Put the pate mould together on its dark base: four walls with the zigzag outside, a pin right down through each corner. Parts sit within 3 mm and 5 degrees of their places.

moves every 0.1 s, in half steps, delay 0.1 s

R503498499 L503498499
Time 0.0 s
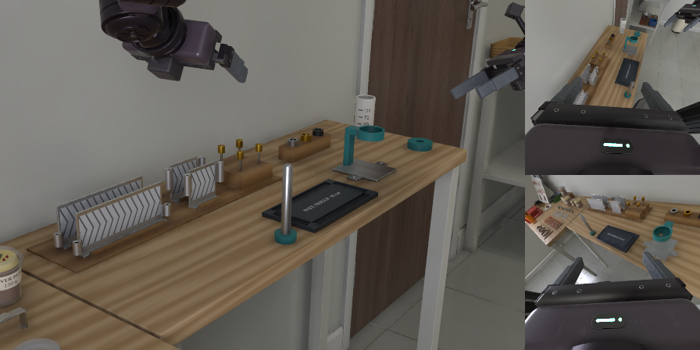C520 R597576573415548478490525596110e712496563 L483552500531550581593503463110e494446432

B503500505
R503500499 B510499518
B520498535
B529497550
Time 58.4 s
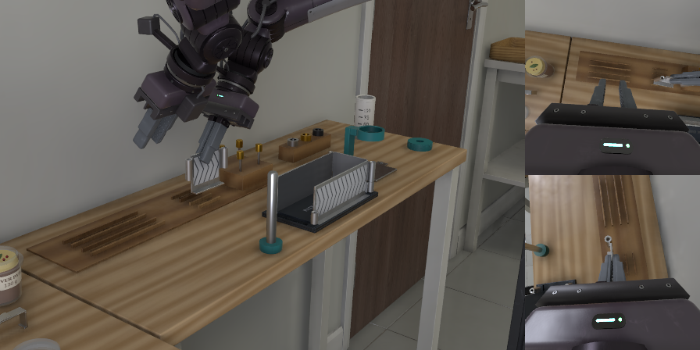C520 R478603553461582458426499567002e574522596 L460582512453582532557500582024e493484422

R530470486501536503500
R530472486502536501500
R530474486502536501500
R531476487502536501500e544524493
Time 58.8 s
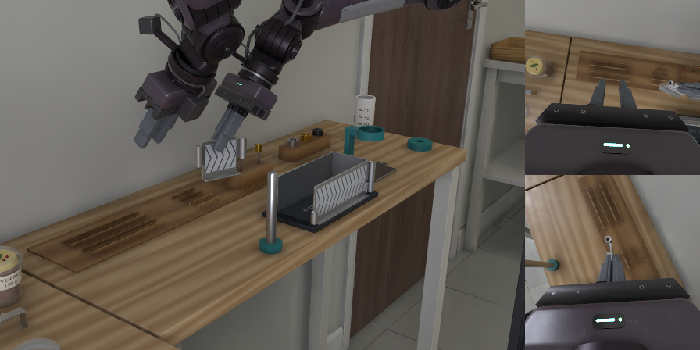C520 R484597550450582471447498585002e588528600 L461582511453582532557500582024e493484422

R533476488502536501500
R533474488502536501500
R533474488502536501500
R534474486502536501500
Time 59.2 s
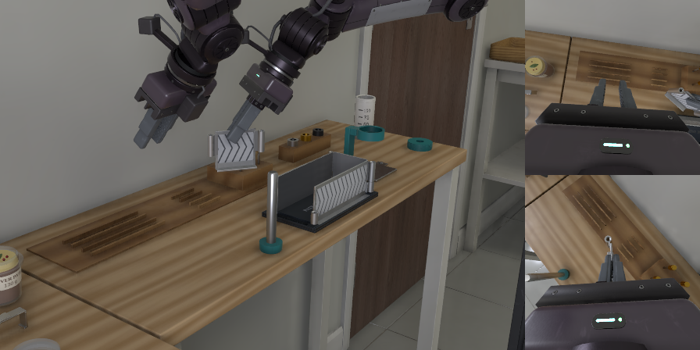C520 R491591547444582487473496596002e597532599 L461582511453582532557500582024e493484422

R534476486503536499500
R533476488504538500500
R533476488503536499500
R535474488503536499500
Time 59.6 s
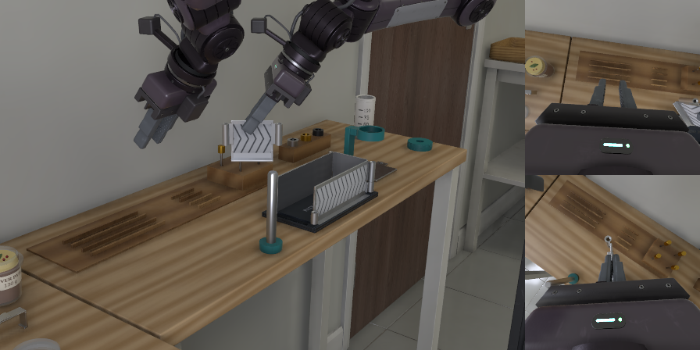C520 R498586544443582506501494600002e600534598 L461582511453582532557500582024e493484422

R535474488503536499500
R536474487503536499500
R536474487503536499500
R536476487503536499500
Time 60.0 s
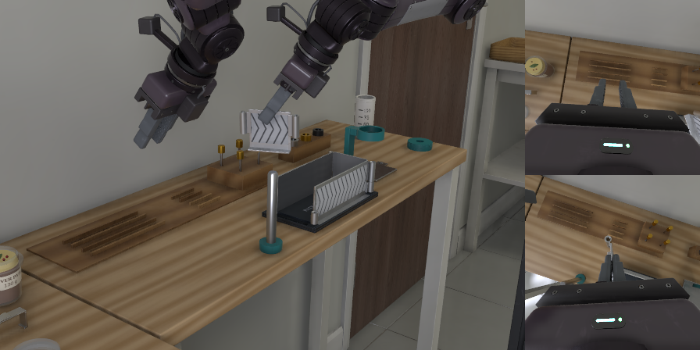C520 R506581542448582522529493595002e596533597 L461582511453582532557500582024e493484422

R536480487503536499500
R536500487501536498500
R535526488501532498500
R524548492503522499500
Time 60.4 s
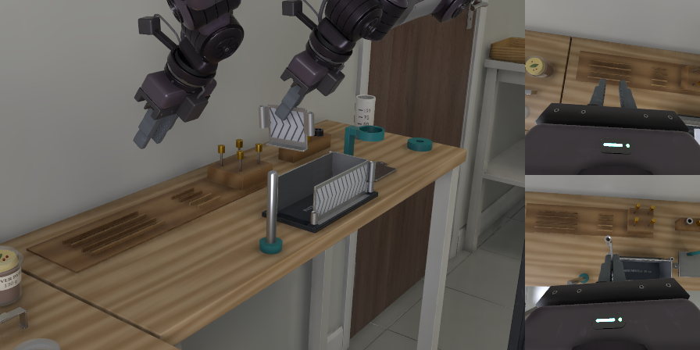C520 R513579539457583536554491584002e588532594 L460582511453582532557500582024e493484422

R513556497500510500500
R506544501
R504528500500500500500
R503514499
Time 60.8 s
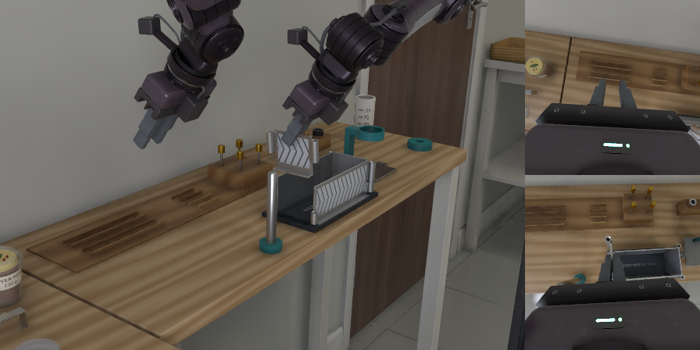C520 R515590538460582540560490580002e586533591 L461582511453582532557500582024e493484422

R503506499
hold
hold
hold
R502520501501500498500
